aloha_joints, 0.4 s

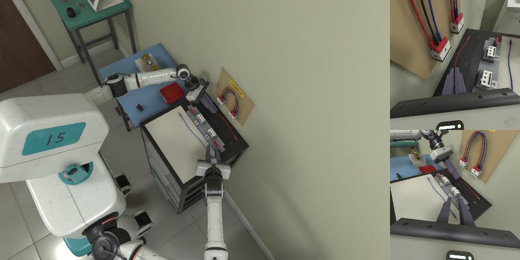R joints 110 57 -122 114 -93 17 9, 551 -109 88, 53 64 -56, 77 -64 0, 24. L joints 70 20 -56 49 -90 62 -46, 704 73 17, 34 -63 -69, -88 -47 0, 3. Torso joints 324. Base. Camera 191 -350 1128, 30 31 -90, 83 -56 8
[1.216, 0.352, -0.984, 0.862, -1.568, 1.077, -0.811, 0.02, 1.924, 0.989, -2.122, 1.982, -1.630, 0.294, 0.162, 0.18, 0.324, 0.000, 0.000, 0.000]

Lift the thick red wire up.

[1.242, 0.433, -0.971, 0.974, -1.554, 1.131, -0.752, 0.05, 1.924, 0.989, -2.122, 1.982, -1.630, 0.294, 0.162, 0.18, 0.324, 0.000, 0.000, 0.000]
